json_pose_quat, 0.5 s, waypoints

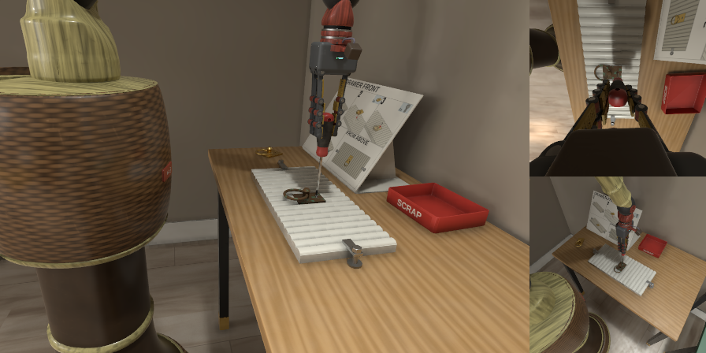R 549 69 181, -1 0 -100, 94 33 -1, 31. Base. Camera 430 -694 358, -2 93 -37, 100 3 4
{"arm": {"position": [0.549, 0.069, 0.181], "rotation": [0.003, -0.579, -0.815, 0.005], "gripper": 0.031}, "base": [0.000, 0.000, 0.000]}

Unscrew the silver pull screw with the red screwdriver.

{"arm": {"position": [0.550, 0.069, 0.188], "rotation": [0.004, -0.577, -0.817, 0.003], "gripper": 0.000}}
